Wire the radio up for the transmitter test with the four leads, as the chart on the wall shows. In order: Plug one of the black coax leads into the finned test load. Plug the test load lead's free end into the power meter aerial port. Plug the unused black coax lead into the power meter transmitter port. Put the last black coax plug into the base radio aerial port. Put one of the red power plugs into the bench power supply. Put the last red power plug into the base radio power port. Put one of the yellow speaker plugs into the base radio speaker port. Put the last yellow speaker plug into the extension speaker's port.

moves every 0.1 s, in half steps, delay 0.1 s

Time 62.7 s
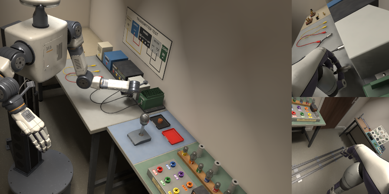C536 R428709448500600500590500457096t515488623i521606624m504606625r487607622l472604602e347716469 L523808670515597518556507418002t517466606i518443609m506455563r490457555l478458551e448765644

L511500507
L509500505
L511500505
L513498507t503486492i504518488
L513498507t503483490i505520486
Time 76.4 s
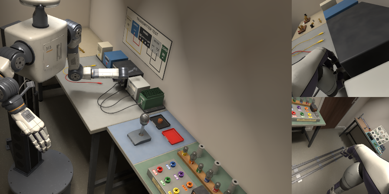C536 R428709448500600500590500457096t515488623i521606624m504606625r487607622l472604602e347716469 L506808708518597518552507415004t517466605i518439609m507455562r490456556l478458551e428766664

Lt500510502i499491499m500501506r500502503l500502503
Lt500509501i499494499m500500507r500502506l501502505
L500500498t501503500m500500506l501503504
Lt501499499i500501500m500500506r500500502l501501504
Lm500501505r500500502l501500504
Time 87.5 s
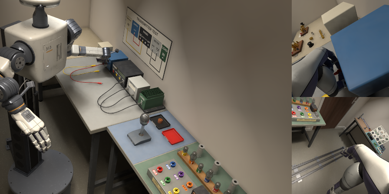C536 R428709448500600500590500457096t515488623i521606624m504606625r487607622l472604602e347716469 L468808769514598516550507414009t518470606i518438608m507455563r490457556l477458551e403746699

Lt499505500i499494499m500502507r500501505l501501503
L500500500t499500500i499499500m500501507r500501503l501502505
Lt500498500m500500505r500499504l501501503
hold
L494488497m499500502r500500503l500500502
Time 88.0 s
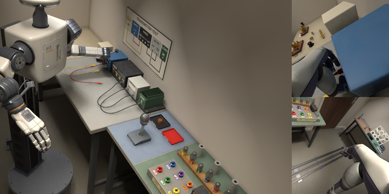C536 R428709448500600500590500457096t515488623i521606624m504606625r487607622l472604602e347716469 L468808769514598516550507414015t517475606i517433608m507457573r490459563l478460556e402746699

L483470490
L474460471500502500500m500500501r500500502e455486495
L471456447500510500500r500501501l501500501e438484487
L477468424500518498500r500501501e430488474
L485484409500522498500r500501501l500500501e433492464
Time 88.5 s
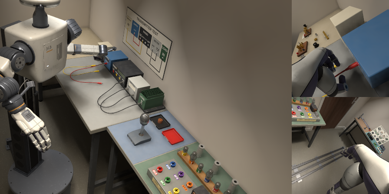C536 R428709448500600500590500457096t515488623i521606624m504606625r487607622l472604602e347716469 L463799759516598515544507411014t517474606i517433608m506457574r490460565l479460558e390743696

L492498398500526498500l500501501e439494461
L495502394500528498500e441492461
L494504396500528498500e445492460
L494506396500528498500e449490460
L494518400500528496500e455492459
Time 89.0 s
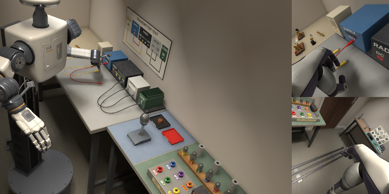C536 R428709448500600500590500457096t515488623i521606624m504606625r487607622l472604602e347716469 L461799731521597511521507403014t517474606i517433608m506457574r490460566l479461559e375741685

L495532406500526496500e463494460
L494538418500522498500e473500463
L497534442500516498500e483502472
L498524464500510498500e490500483
Le497500492
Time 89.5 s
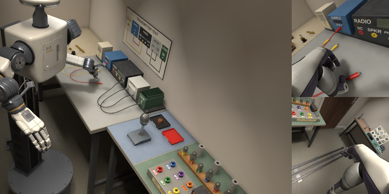C536 R428709448500600500590500457096t515488623i521606624m504606625r487607622l472604602e347716469 L460807713525597508504507400014t517474606i517433608m506457574r490460566l479461559e369741677

L500502496
hold
L500500500
L502504502
L510516503
L520528502
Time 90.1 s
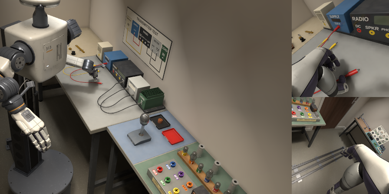C536 R428709448500600500590500457096t515488623i521606624m504606625r487607622l472604602e347716469 L461807712525597508504507400014t517474606i517433608m506457574r490460566l479461559e370742676

L522536501e528514519
L520536502e530504533
L512532501e524500531
L506526499e517500522
L502520500e512500517
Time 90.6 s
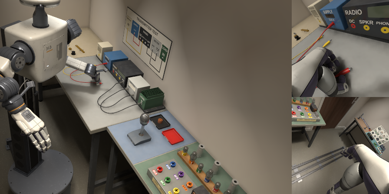C536 R428709448500600500590500457096t515488623i521606624m504606625r487607622l472604602e347716469 L465816713525597508504507400014t517474606i517433608m506457574r490460566l479461559e376744682

L500518500e512498515
L500512500e507498511
Lt500500501
hold
Lt499500502
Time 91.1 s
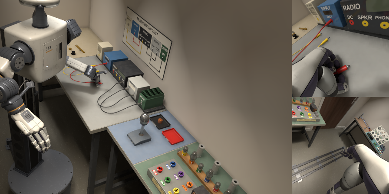C536 R427709448500600500590500457096t515488623i521606624m504606625r487607622l472604602e347716469 L465819712525597508504507400014t518473605i517433608m506457574r490460566l479461559e377743684

hold
Lt500496502i501505500
Lt500496501e505498509
Li500505500
Li500505500
Lt500497501i500505500
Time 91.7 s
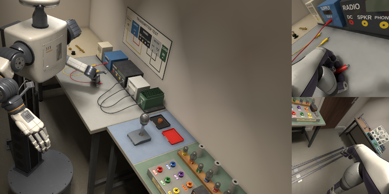C536 R427709448500600500590500457096t515488623i521606624m504606625r487607622l472604602e347716469 L466819712525597507504507400008t518470605i518439608m506457574r490460566l479461559e377743686

Lt500501501i501505500
Lt500503501i501505500
Li501505500
Li500505500
Lt500495500i501505497m500500499
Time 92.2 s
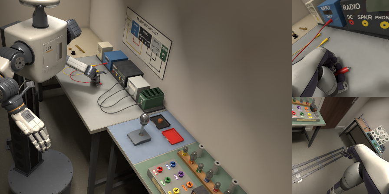C536 R428709448500600500590500457096t515488623i521606624m504606625r487607622l472604602e347716469 L465819713525597508504507400005t518472605i519446608m506457574r490460566l479461559e377743686

Lt501483494i503514489m500500497r500500498l500499498
Lt503473486i506522480m500500497r500500497l501500497
Lt503472482i506524478m500500497r500500497l501499497e505496507
Lt504472481i507527477m500500497r500500497l501499498
Li507527476m500500497r500500497l500500498e508494513
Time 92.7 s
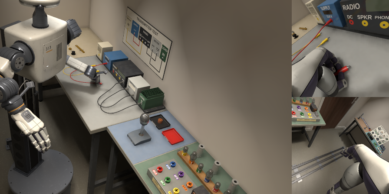C536 R428709448500600500590500457096t515488623i521606624m504606625r487607622l472604602e347716469 L466819712525597508504507400000t519466605i519446608m507457570r490460562l479460556e378742687

Lt503473481m500500497r500500497l500500498
Lm500500497r500500497l500500498
hold
L498492504i507529475m500500497r500499498l500499498
L498472504
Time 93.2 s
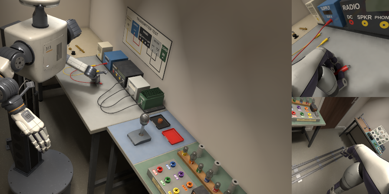C536 R428709448500600500590500457096t515488623i521606624m504606625r487607622l472604602e347716469 L465818712525597508504507400000t519465606i519445608m507457566r490460559l479460553e378741689

L501454506500498500500t502475481i507528476m500499498r500499498l500499498
L501448510500496500500t501479485i506526480m500499498r500499498l500499498
L503456522500488502500t501483488i505523484m500500497r500499497e500502498
L506472532500476502500t500487491i504519487m500499497l500499498e517520492
L508490537498466502500t500489492i504517489m500499499r499499499l500499499e531532490
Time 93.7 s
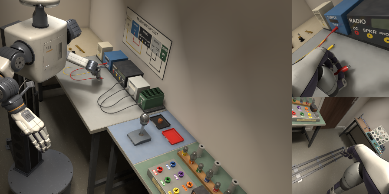C536 R427709448500600500590500457096t515488623i521606624m504606625r487607622l472604602e347716469 L466807717523597510513507401000t518465606i519445609m507456561r491458555l478458550e378741689

L509498545500464502500r499498500e540532495
L510500547500462502500e544532497
L510500547500462502500m500500501l500501501e548530498
L513502543500466500500e550528500
L519502540500474500500
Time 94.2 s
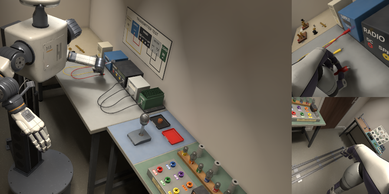C536 R428709448500600500590500457096t515488623i521606624m504606625r487607622l472604602e347716469 L468807729518597516545507411001t518466606i519445609m507455562r490457555l478458550e389749688

L524504535500482502500
L532502532
L525502521
L513500510
hold
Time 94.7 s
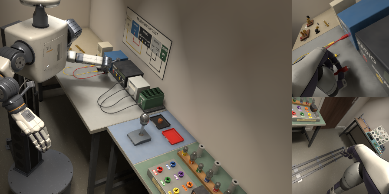C536 R428709448500600500590500457096t515488623i521606624m504606625r487607622l472604602e347716469 L474808736516597517552507415001t518466606i519445609m507455562r490457555l478458550e398751690

hold
hold
L513500508
L526498517500502500500
L531496520498504500500
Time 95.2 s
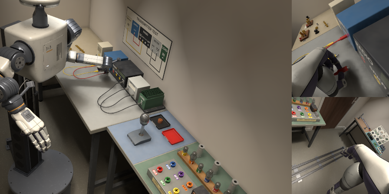C536 R428709448500600500590500457096t515488623i521606624m504606625r487607622l472604602e347716469 L477808738516597518551507414001t518466606i519445609m507455562r490457555l478458550e401752691

L528498519
L524498515e524496515
L517500510
L511500507
L511500505
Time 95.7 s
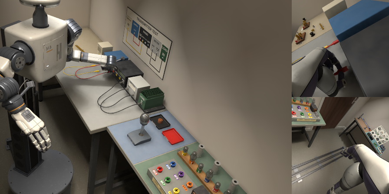C536 R428709448500600500590500457096t515488623i521606624m504606625r487607622l472604602e347716469 L482808741516597516550506414001t518466606i519445609m507455562r490457555l478458550e406751694

L511500505
L511500505
L513498505
L515498504t501485490i504519487
L517500504t502482487i505522484
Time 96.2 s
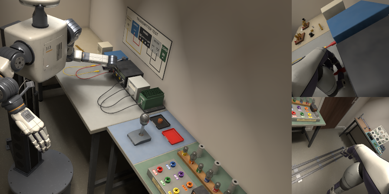C536 R427709448500600500590500457096t515488623i521606624m504606625r487607622l472604602e347716469 L484807742516597516550506414001t517465606i519445609m507455562r490457555l478458550e409751694

L519500504t503479485i506524481
L523498505t504477483i507526478
L523498505t504475480i507528475
Lt505474479i508529474
L519498504
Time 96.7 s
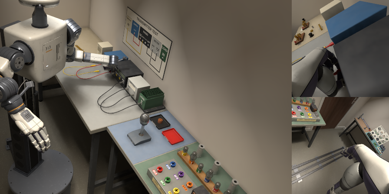C536 R427709448500600500590500457096t515488623i521606624m504606625r487607622l472604602e347716469 L485807742515597516551506414000t516464606i518444609m507455562r490457555l478458550e410752694

hold
hold
L508498503
L500498502
L496500500
L492500501
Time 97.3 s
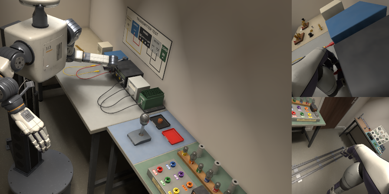C536 R428709448500600500590500457096t515488623i521606624m504606625r487607622l472604602e347716469 L485807742516597517550506414000t518464606i518444608m507455562r490457555l478458550e409752694

hold
Lt503477482i507528477
Lt504474479i508529474
hold
Lt503474479
Lt502485491i504517489
Lt500501500i500501500
Lt500502500i500498500
Lt500504499i500496499
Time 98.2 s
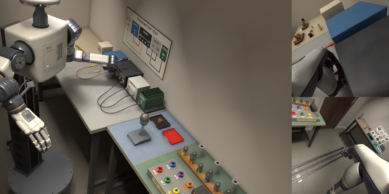C536 R428709448500600500590500457096t515488623i521606624m504606625r487607622l472604602e347716469 L484807742516597516550506413002t518466607i518443609m507455562r490457555l478458550e409752694

Lt499509499i499489499m500501503r500501502l500501501
Lt499511501i499489499m500501506r500502506l501502505
Lt499506501i499494500m500500507r500501504l501501504
Lt499500500m500500506r500503504l500500504
L500500498m500500505r500501505l501501504
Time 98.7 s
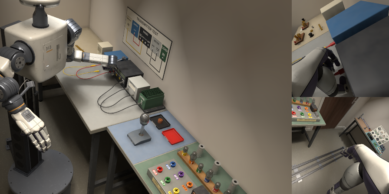C536 R428709448500600500590500457096t515488623i521606624m504606625r487607622l472604602e347716469 L484807742516597516550506414017t517476607i517432608m507456570r490459561l478460555e408752694

Lt500498500m500501504l501501504
Lr500499503l501501503
Lr500500502
L494490497
L483472490
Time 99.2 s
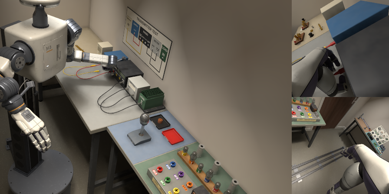C536 R428709448500600500590500457096t515488623i521606624m504606625r487607622l472604602e347716469 L483807742516597516550506414014t517474607i517432608m507457574r490460566l479461559e408751694

L465460490e459484507
L443458499500502500500
L425470513502504500500
L415492526502506498500
L412514535502508498500e416466488
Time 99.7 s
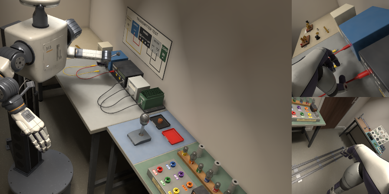C536 R428709448500600500590500457096t515488623i521606624m504606625r487607622l472604602e347716469 L468799743517597517548507412014t517474607i517432608m507457574r490460566l479461559e391746693

L416532536502508498500e426466487
L427536531500506498500e444474487
L446532521500504498500e464484486
L469522512
hold
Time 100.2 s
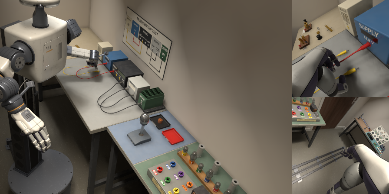C536 R428709448500600500590500457096t515488623i521606624m504606625r487607622l472604602e347716469 L451806750519597516543506410014t517474607i517432608m507457574r490460566l479461559e378740690

hold
L502500500
hold
L502502502
L511514505
L521528510500502500500
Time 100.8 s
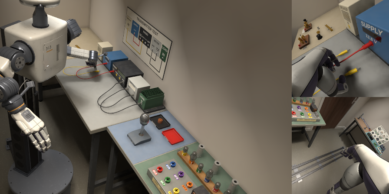C536 R428709448500600500590500457096t515488623i521606624m504606625r487607622l472604602e347716469 L452808751520597516543507410014t517474607i517432608m507457574r490460566l479461559e379741690

L524534513
L520534516
L512530513
L503526506
L498524500
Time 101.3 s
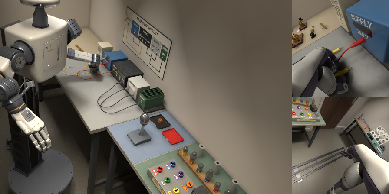C536 R428709448500600500590500457096t515488623i521606624m504606625r487607622l472604602e347716469 L456816754520597516543507410014t517474607i517432608m507457574r490460566l479461559e385745691

L498522498
L498514500e502500504
L498508500
Li500500499
hold
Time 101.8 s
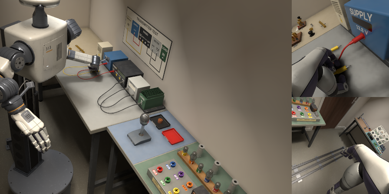C536 R428709448500600500590500457096t515488623i521606624m504606625r487607622l472604602e347716469 L456818753520597516543506410014t517473606i517432607m507457574r490460566l479461559e386745691

hold
Lt500496501i500504501
hold
Li500504501
Lt500497500i501505500
Li501505500
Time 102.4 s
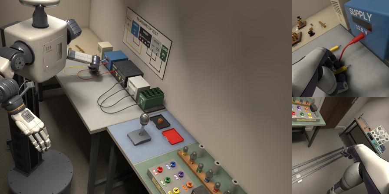C536 R428709448500600500590500457096t515488623i521606624m504606625r487607622l472604602e347716469 L456818753520597516543506410009t518470606i518437608m507457574r490460566l479461559e386745691

Lt500501501i501506500
Lt499503501i500505500
Li500506500
Li500506500
Li501506499
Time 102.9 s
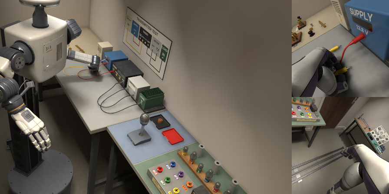C536 R428709448500600500590500457096t515488623i521606624m504606625r487607622l472604602e347716469 L456818754520597516543507410006t518471606i518444609m507457574r490460566l479461559e386745691

Li501506498
Li501506498
Lt500495499i501506496
Lt502482493i504516488m500500498r500500498l500499498
Lt503472485i506523479m500500497r500500497l501500497
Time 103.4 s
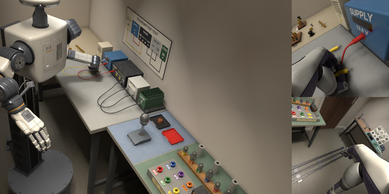C536 R428709448500600500590500457096t515488623i521606624m504606625r487607622l472604602e347716469 L456818754520597516543507410001t518469606i519448608m507457573r490460565l479461559e386745691

Lt504470480i507527475m500500497r500500497l501500497
Lt503471479i507528474m500500497r500500497l501499498
Lt503471479i507528473m500500497r500500497l501500498
Lt503472478i508529472m500500497r500500497l500500498
Lt503472478m500500497r500500497l500500498
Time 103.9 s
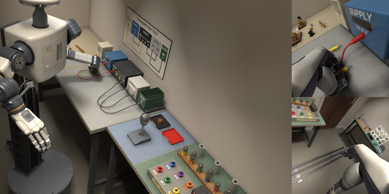C536 R428709448500600500590500457096t515488623i521606624m504606625r487607622l472604602e347716469 L456818753520597517543507410000t519465606i519446608m507457568r490460561l479460555e386745691

hold
Lm500500497r500499498l500499498
L496492502
L496470502
L502446498t503474480i508530474m500499498r500499498l500499499
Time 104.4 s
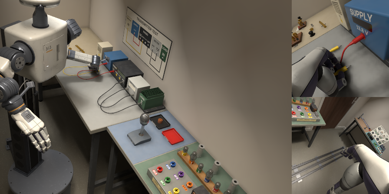C536 R428709448500600500590500457096t515488623i521606624m504606625r487607622l472604602e347716469 L456816754519597516543507410000t519464606i519445608m507457564r490459558l478459552e385744691

L507432489t503478484i507528478l500499498
L515430470500498502500t502481487i506525482m500499497r500499497e489486507
L526436449500496502500t501485490i505522485l500499498e500496504
L538454429500494500500t501483488i505523483m500499499r499499499l500499499e516514496
L547474418498492500500t502479485i506525480m500499501r499498500e531530486
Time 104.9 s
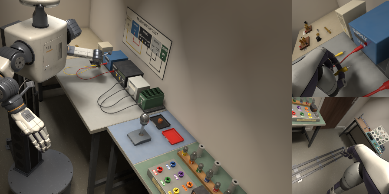C536 R428709448500600500590500457096t515488623i521606624m504606625r487607622l472604602e347716469 L461800743519597517545507411000t519465607i519446609m507455561r490458555l478458550e384743692

L548494414498492502500t502476483i507527477l500500501e542538481
L548512412498492502500t503474480i508528474r500499501e547542476
L547530424498492502500e551540476
L546544446t502477484i506526478m500500499r500499499e552536478
L543542475500498500500t501482488i505523483m500500498r500499498l500500499e549526486
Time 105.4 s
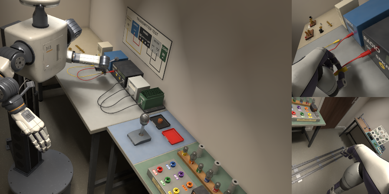C536 R428709448500600500590500457096t515488623i521606624m504606625r487607622l472604602e347716469 L473804724516597517551507414000t519465607i519446609m507454562r490456555l478458550e396753686

L540528499500498500500t501486491i505520487m500500499e542516499
L531512510i504519487r500501500
Lm500500501l501500501
L502500502
hold
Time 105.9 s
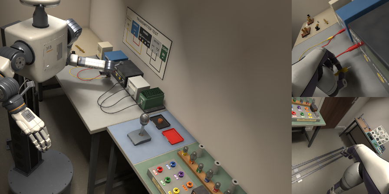C536 R428709448500600500590500457096t515488623i521606624m504606625r487607622l472604602e347716469 L480808724516597517552507415001t519466607i519447609m507454561r490457555l478458550e403755686

hold
L513498510500502500500
L526498519498506502500
L533496522498506502500
L529496521500506500500
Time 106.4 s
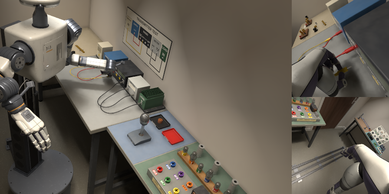C536 R428709448500600500590500457096t515488623i521606624m504606625r487607622l472604602e347716469 L484807727515597516549507413001t519466607i519447609m507454561r490457555l478457550e406755688

L522498515500504500500m500501501r500500501
L518498512
L513498508
L511500505
L511502505
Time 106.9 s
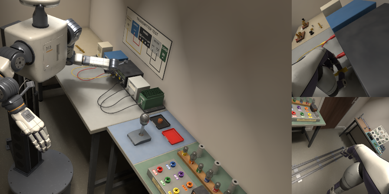C536 R428709448500600500590500457096t515488623i521606624m504606625r487607622l472604602e347716469 L488807730516597516547507412000t519466607i519447609m507455562r490457556l478458551e410755690

L511500505
L511498505
L513498505t502482488i505521484l500501500
L515500504t503479486i506523481
L519500506t503476483i506525478
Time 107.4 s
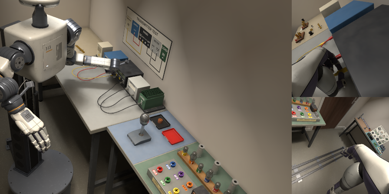C536 R427709448500600500590500457096t515488623i521606624m504606625r487607622l472604602e347716469 L490807731516597516548507412000t518466607i519447609m507455562r490457556l478458551e413755690

L519500506t503474481i507527475
L521498506t505472478i508529472
L523498505t505471477i508530470
L525498507t506472477
L525498507t505473478
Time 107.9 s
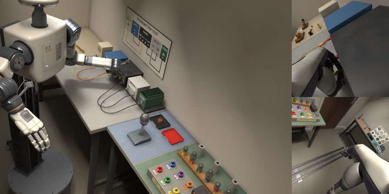C536 R427709448500600500590500457096t515488623i521606624m504606625r487607622l472604602e347716469 L491807731515598516548507413000t516464606i519445609m507455562r490457556l478458551e415755690

hold
hold
hold
L523498505
L525498505
L525496509e516494512
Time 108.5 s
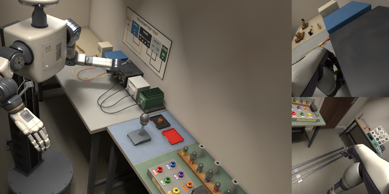C536 R427709448500600500590500457096t515488623i521606624m504606625r487607622l472604602e347716469 L492807731515598516548507413000t514463605i518444609m507455562r490457556l478458551e415755690

L522496514
hold
L523496509
hold
L523496507
